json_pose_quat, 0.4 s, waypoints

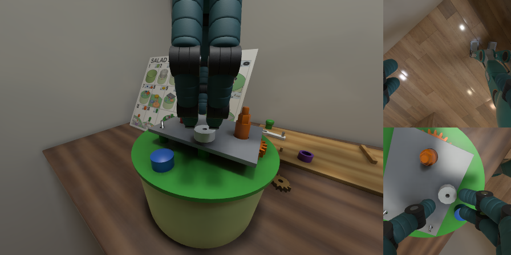R 327 -67 179, -1 0 -100, -95 32 1, 26, tips 0 -22 146, 12 21 147, -12 22 146. L 233 419 302, 1 0 -100, -1 -100 0, 112, tips 0 65 146, 12 -64 147, -12 -64 147. Base. Head -14 24. Camera 198 -22 215, 89 -22 -41, -24 -97 0
{"right": {"position": [0.327, -0.067, 0.179], "rotation": [0.004, 0.582, -0.813, -0.006], "gripper": 0.026, "thumb": [0.000, -0.022, 0.146], "index": [0.012, 0.021, 0.147], "middle": [-0.012, 0.022, 0.146]}, "left": {"position": [0.233, 0.419, 0.302], "rotation": [0.002, -1.000, 0.004, -0.007], "gripper": 0.112, "thumb": [0.000, 0.065, 0.146], "index": [0.012, -0.064, 0.147], "middle": [-0.012, -0.064, 0.147]}, "base": [0.000, 0.000, 0.000], "head": [-0.244, 0.421]}

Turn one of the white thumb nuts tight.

{"right": {"position": [0.327, -0.066, 0.174], "rotation": [-0.002, 0.883, -0.469, -0.005], "gripper": 0.027, "middle": [-0.012, 0.021, 0.146]}, "left": {"thumb": [0.000, 0.066, 0.146], "middle": [-0.012, -0.065, 0.147]}}
